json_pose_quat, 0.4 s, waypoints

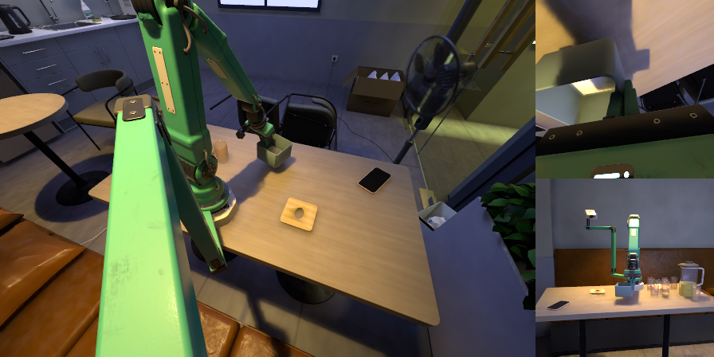R 290 179 814, 31 19 -93, -42 91 4, 2. Camera 13 -447 1307, 29 63 -73, 91 -42 0
{"arm": {"position": [0.290, 0.179, 0.814], "rotation": [0.172, -0.209, 0.961, 0.061], "gripper": 0.002}}

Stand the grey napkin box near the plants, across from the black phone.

{"arm": {"position": [0.344, 0.021, 0.848], "rotation": [0.193, 0.018, 0.981, 0.014], "gripper": 0.000}}
